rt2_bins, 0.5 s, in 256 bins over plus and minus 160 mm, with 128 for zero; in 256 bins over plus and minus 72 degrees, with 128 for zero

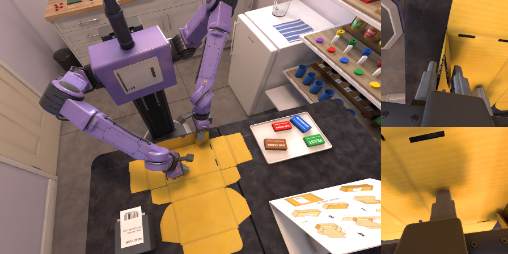R 559 24 19, 6 38 -92, -99 15 -1, 0. L 455 142 56, 19 -17 -97, 97 -14 21, 25. Base. Camera 803 0 760, -50 15 -85, 40 91 -7

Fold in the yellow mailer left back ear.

0 128 128 128 128 128 128 255 139 156 161 131 128 112 168 128 128 128
